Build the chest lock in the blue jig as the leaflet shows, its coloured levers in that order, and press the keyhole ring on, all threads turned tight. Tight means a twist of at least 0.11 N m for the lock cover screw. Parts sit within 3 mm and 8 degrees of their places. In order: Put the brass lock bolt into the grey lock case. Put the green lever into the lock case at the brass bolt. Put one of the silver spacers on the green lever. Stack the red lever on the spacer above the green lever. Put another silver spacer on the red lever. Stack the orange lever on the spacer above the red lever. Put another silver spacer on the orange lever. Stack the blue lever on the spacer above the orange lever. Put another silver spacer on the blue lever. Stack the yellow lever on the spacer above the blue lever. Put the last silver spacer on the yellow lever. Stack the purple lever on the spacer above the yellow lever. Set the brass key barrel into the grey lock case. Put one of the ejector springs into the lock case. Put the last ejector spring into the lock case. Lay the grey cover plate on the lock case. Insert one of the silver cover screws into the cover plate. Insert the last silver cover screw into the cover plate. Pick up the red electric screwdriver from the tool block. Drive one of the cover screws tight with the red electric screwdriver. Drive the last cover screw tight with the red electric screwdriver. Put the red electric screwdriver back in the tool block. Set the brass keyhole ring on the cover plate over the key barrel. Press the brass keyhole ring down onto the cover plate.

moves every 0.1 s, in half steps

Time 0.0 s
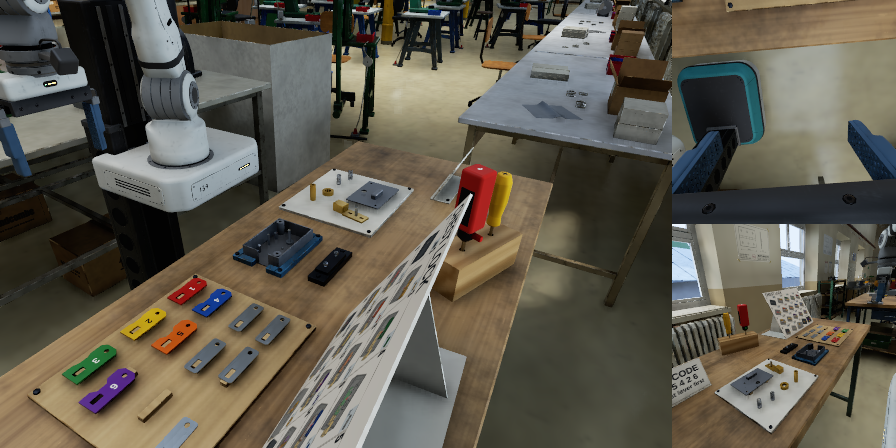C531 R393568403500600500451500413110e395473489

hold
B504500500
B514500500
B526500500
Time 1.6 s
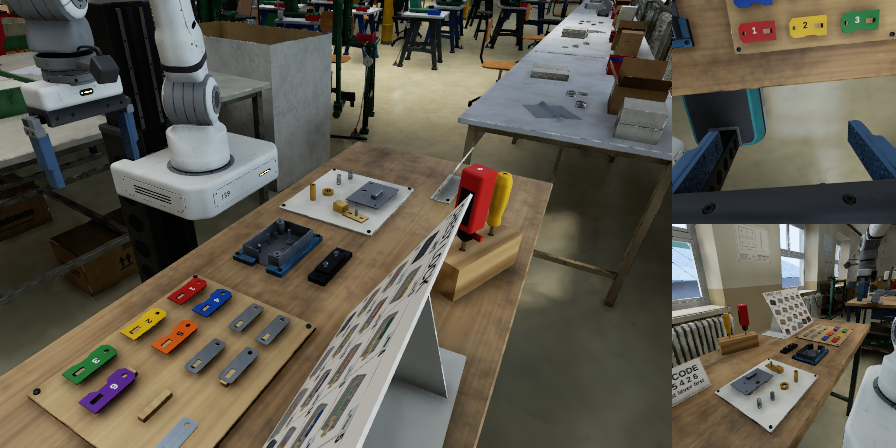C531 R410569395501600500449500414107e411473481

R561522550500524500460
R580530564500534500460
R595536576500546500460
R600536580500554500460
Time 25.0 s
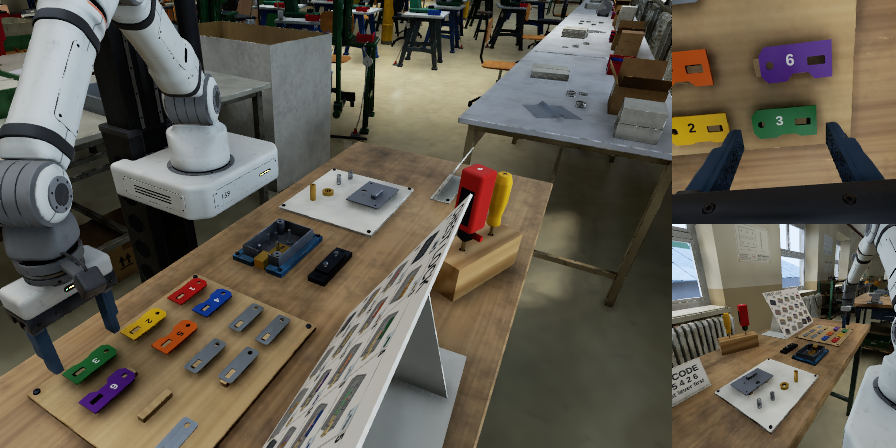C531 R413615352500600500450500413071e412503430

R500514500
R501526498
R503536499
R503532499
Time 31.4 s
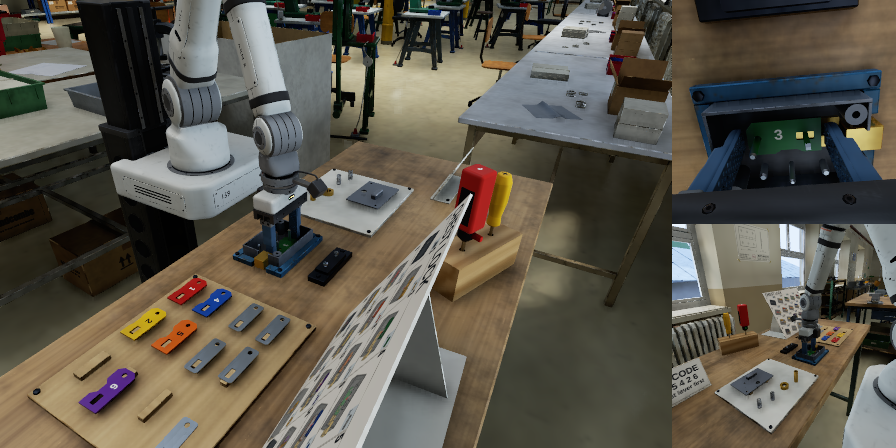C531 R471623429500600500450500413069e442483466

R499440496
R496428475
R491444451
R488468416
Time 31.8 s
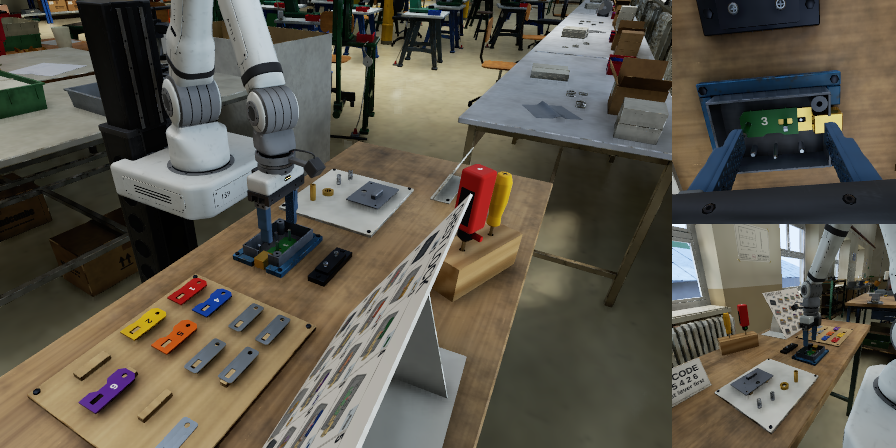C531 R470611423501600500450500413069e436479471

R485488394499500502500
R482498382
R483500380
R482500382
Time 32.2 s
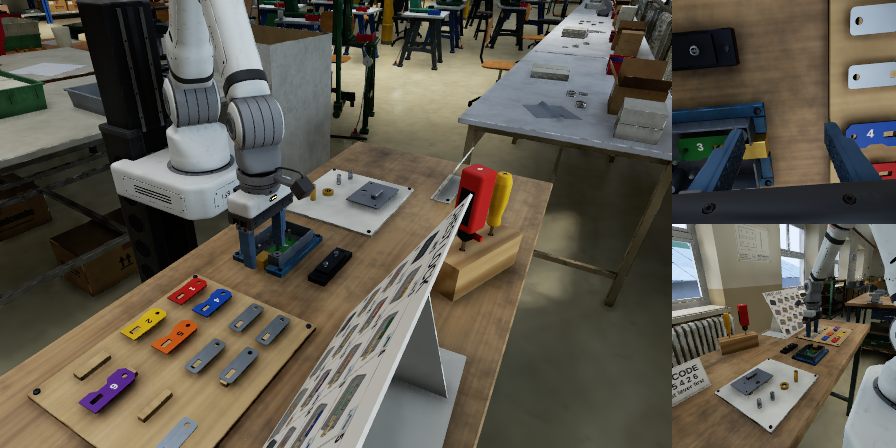C531 R466610400500600500450500413069e436484460

R484500383
R485502387
R485506398
R489520431
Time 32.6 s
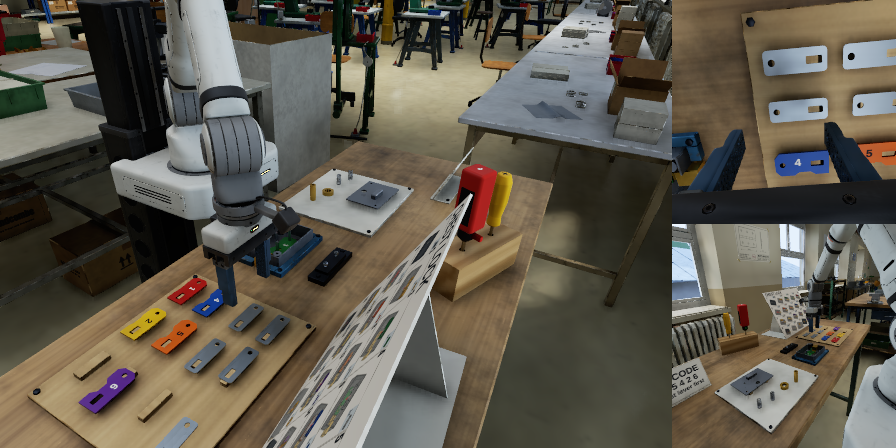C531 R462611378500600500451500413069e435492447

R495530465500500500500
R499524489
hold
hold
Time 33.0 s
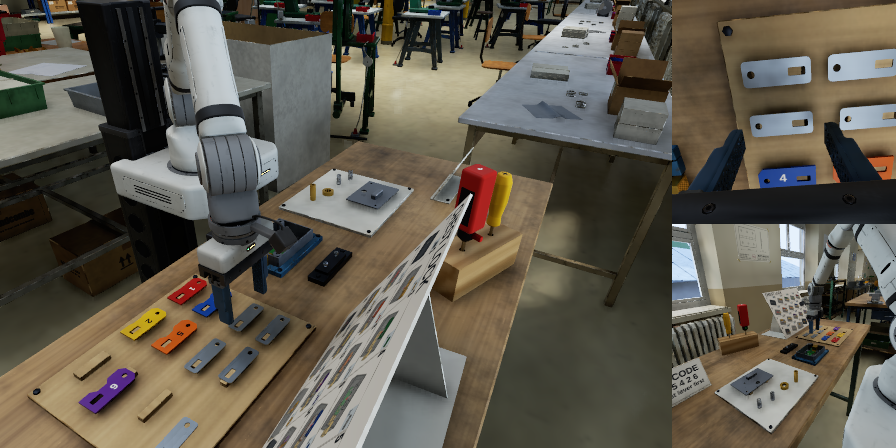C531 R462615376500600500450500413069e436496442

hold
hold
R500512500
R501526503498500499500
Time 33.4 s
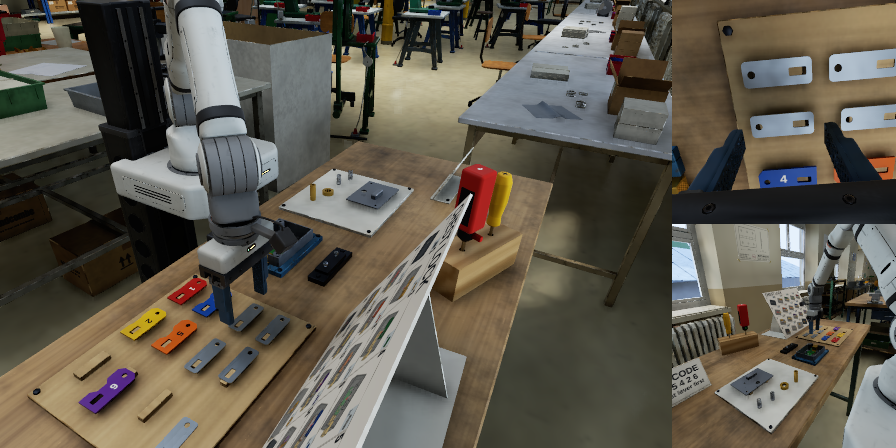C531 R462617376500600500450500413069e436496442

R501534503
R501532503
R500520500
R500510500
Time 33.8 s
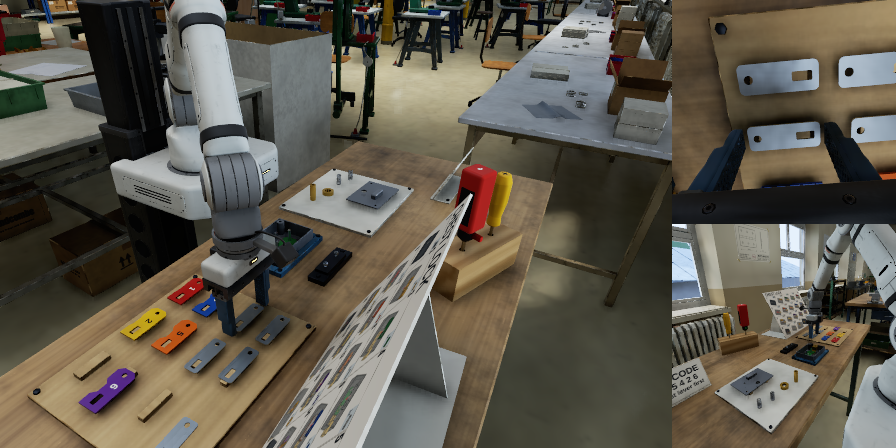C531 R462622376500600500450500413069e437498440

hold
hold
R500500500500500500488
hold
hold
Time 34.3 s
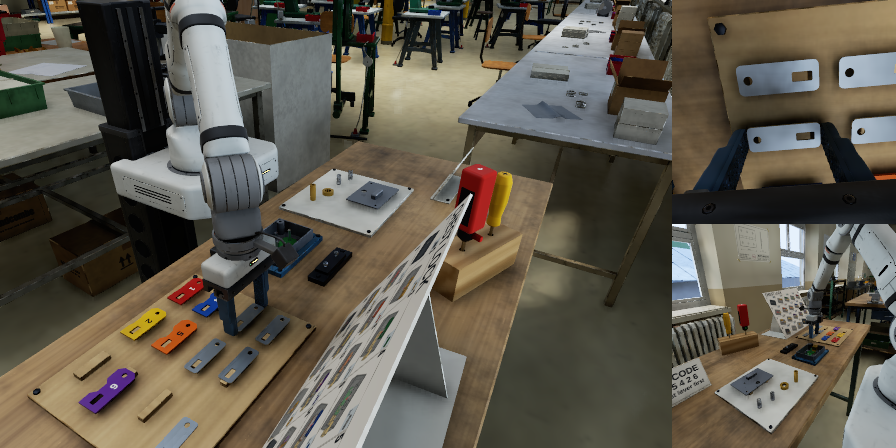C531 R462622376500600499450500413062e437498440

hold
hold
R500500500500500500492
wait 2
R499478502
R501456511
R504442544
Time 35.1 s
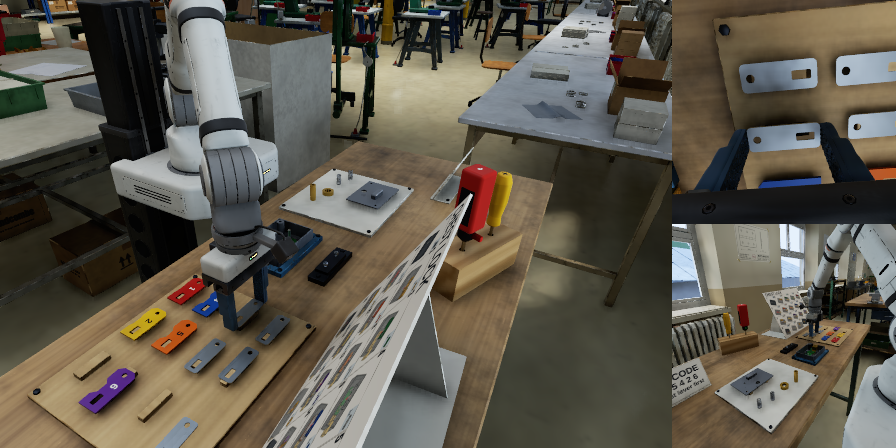C531 R462618377500600499450500413062e437496442

R511448582
R517466613
R518486630
R518498637
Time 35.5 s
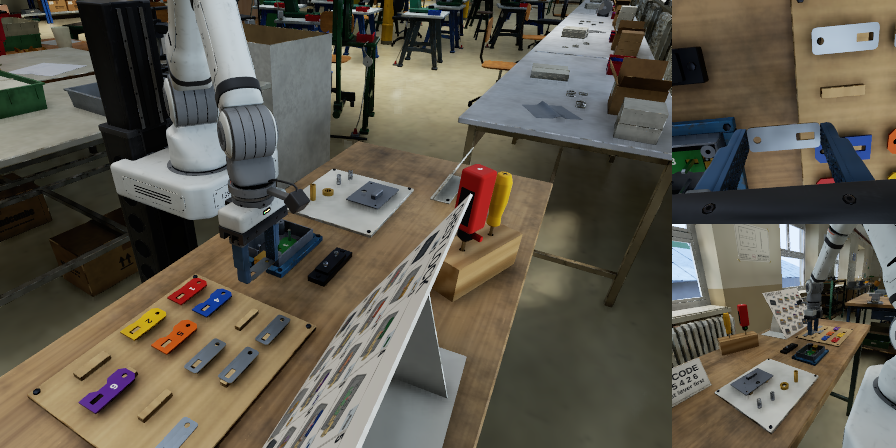C531 R466611396500600499450499413062e436486456

R519500635503500499500
R517502632
R516506623
R512518590
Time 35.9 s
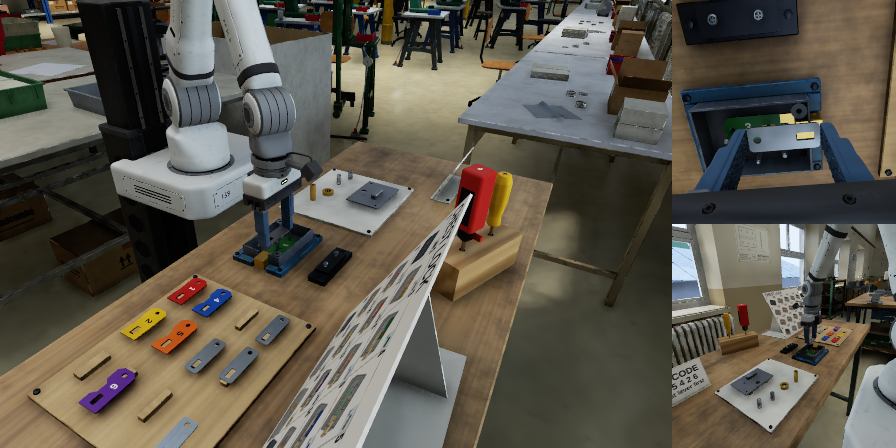C531 R470611423501600499450500413062e436479471

R508530551
R504526518
R501512504
R499500502
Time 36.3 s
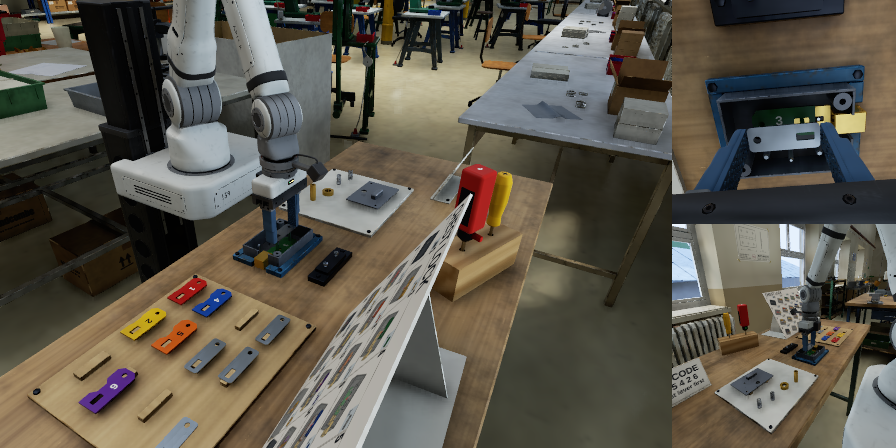C531 R471616429501600500450500413062e438480471

hold
hold
hold
hold
R500502500
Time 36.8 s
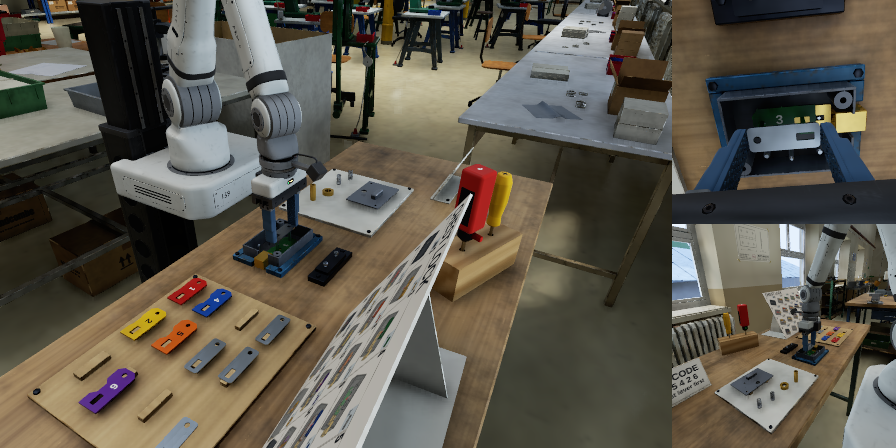C531 R471616429501600500450500413062e438479471

R501506498501500503500
R501508498
R501510498
R500512500
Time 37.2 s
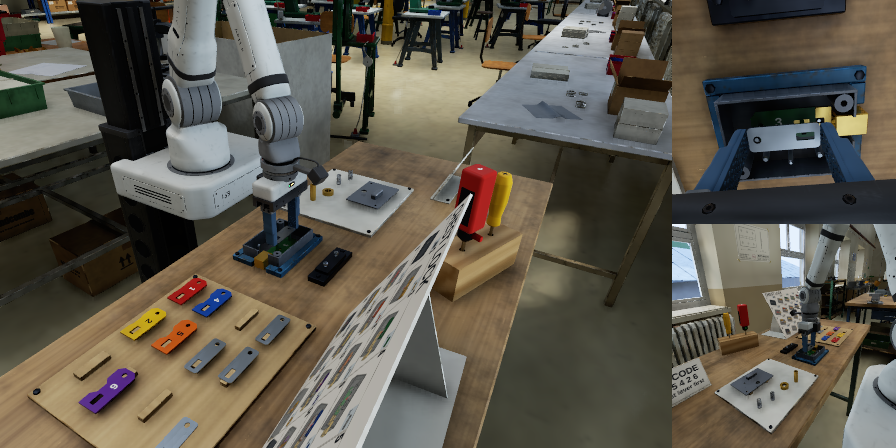C531 R471617429500600501450500413062e439480470

R499512502
R500512500
R500512500
R500512500
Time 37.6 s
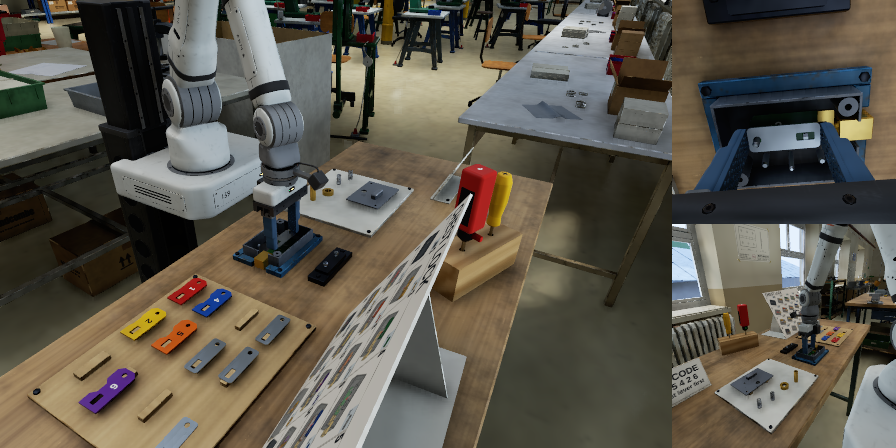C531 R471620429500600500450500413062e440481468

R500512500
R500512500
R500512500
R500510500
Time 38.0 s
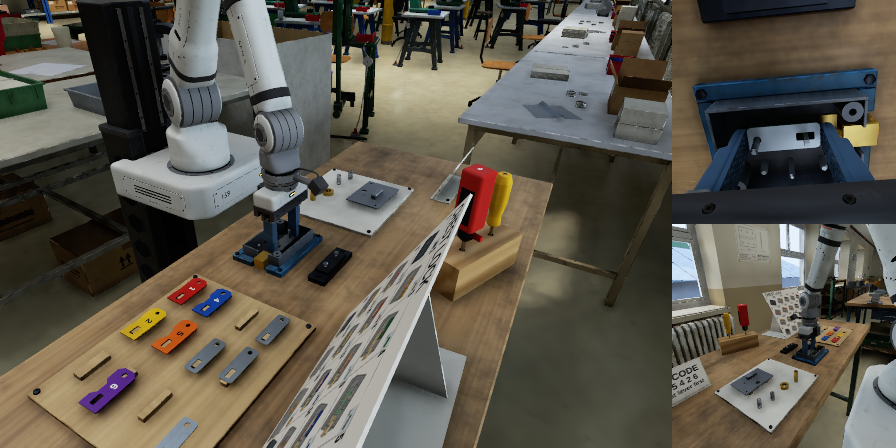C531 R471622429500600501450500413062e442483466

R500506500
R500504500
hold
R500500500500500500510
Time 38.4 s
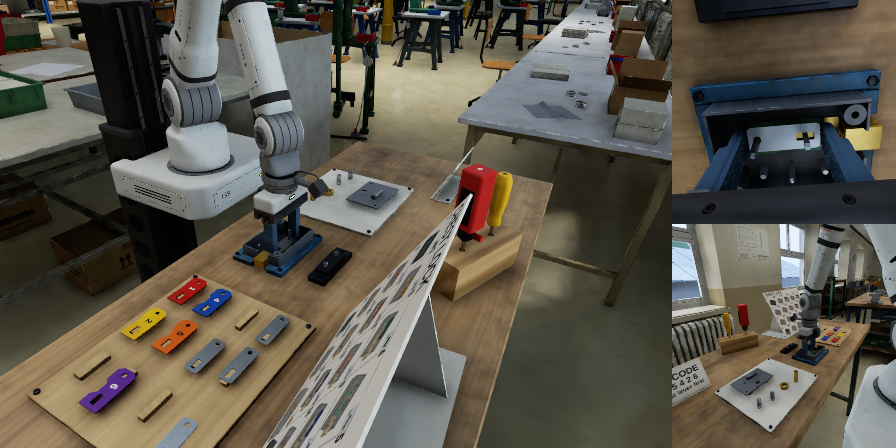C531 R471623429500600501450500413062e442483466

R500500500500500500505
hold
hold
hold
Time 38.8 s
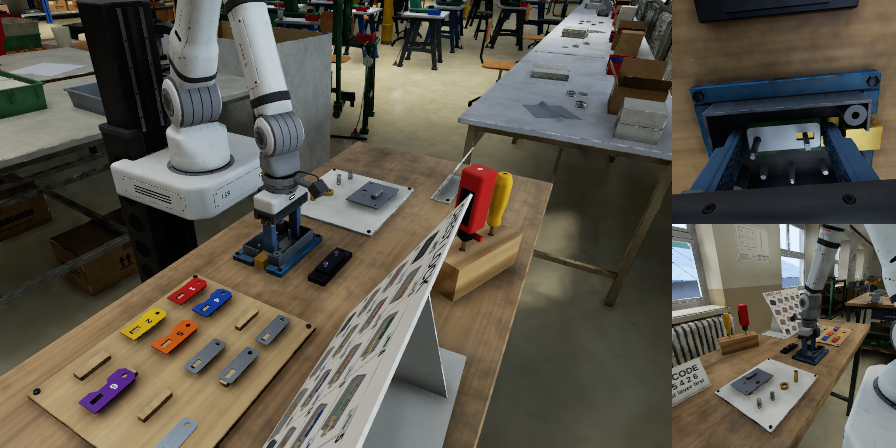C531 R471623429500600501450500413067e442483466

hold
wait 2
R500470500
R495442496
R478430478
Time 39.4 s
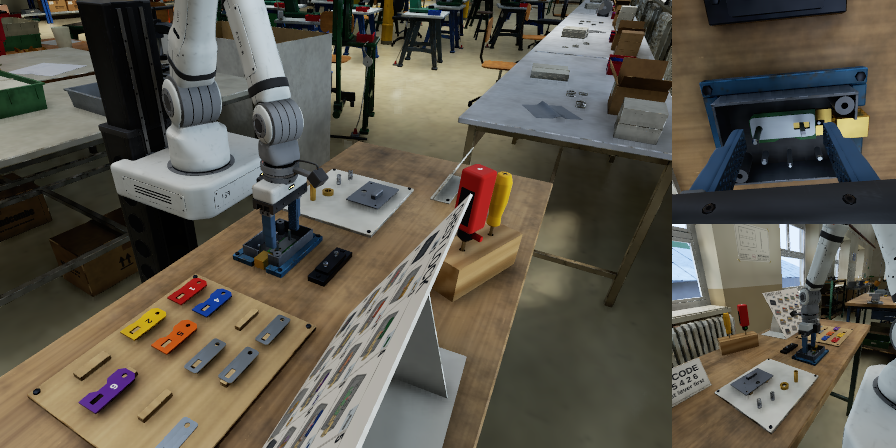C531 R471616429500600500450500413067e439481469

R454444453500500500505
R433468423
R415486407
R407498398
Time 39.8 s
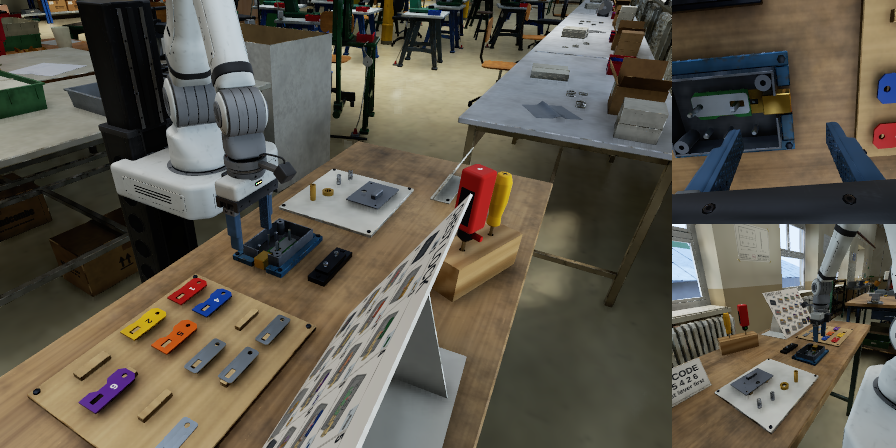C531 R456610414500600501450501413072e431479468

R406500397
R407502398
R413506406497500501500
R437520431
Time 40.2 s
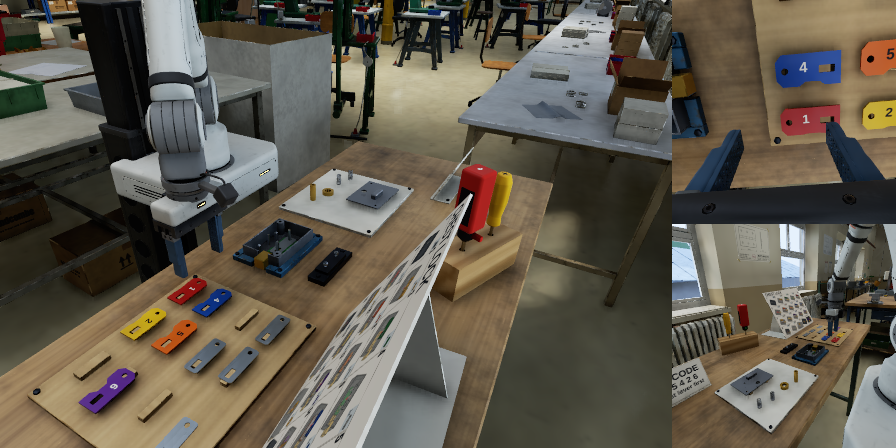C531 R438611395500600500450500413072e424482458

R465534459
R489528484
R497512495
hold
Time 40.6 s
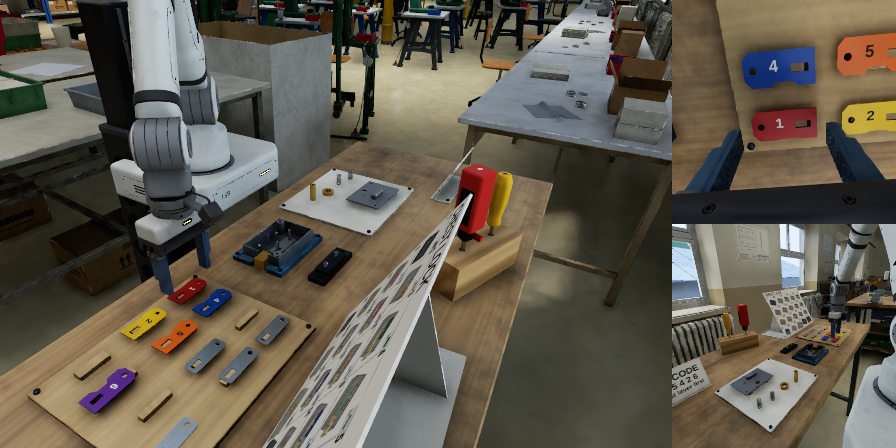C531 R435615391500600500450500413072e423486452

hold
hold
R501512498
R498526499501500498500
R499534497
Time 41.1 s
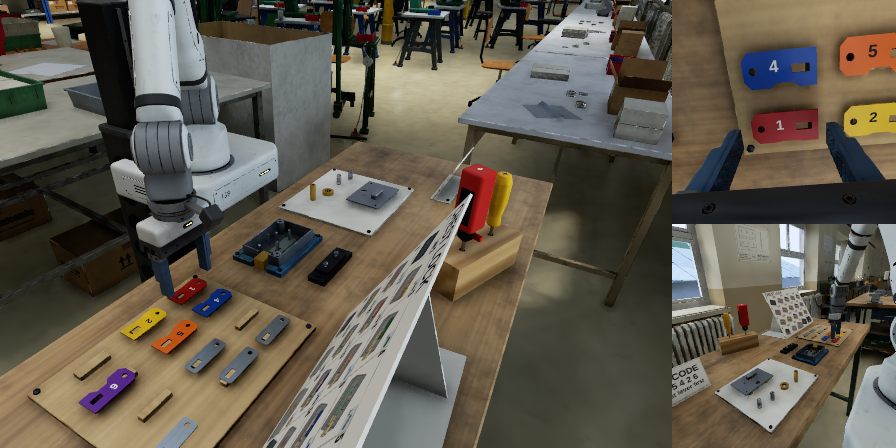C531 R435617391500600500450500413072e423487450

R500532500
R500520500
R500510500
hold
